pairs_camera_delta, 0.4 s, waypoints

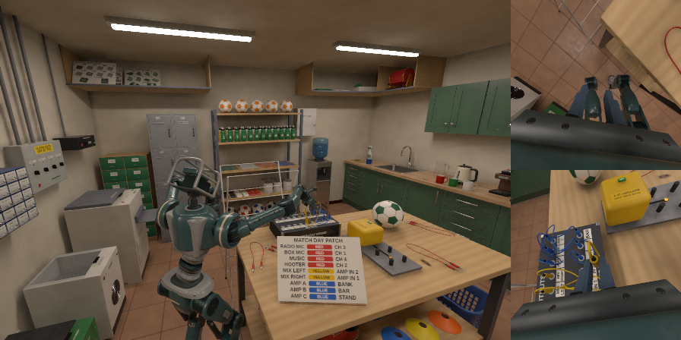R 425 265 1492, 66 64 38, 31 23 -92, 13. L -291 343 1484, 8 95 30, 72 15 -68, 30. Base. Camera 862, -1 -97 -23

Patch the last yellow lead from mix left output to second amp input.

R: position x=-5 y=+15 z=+71 rotation rx=+0.3 ry=+1.1 rz=-0.4 grip=-13 | L: position x=+0 y=+0 z=+0 rotation rx=-0.1 ry=+0.0 rz=+0.0
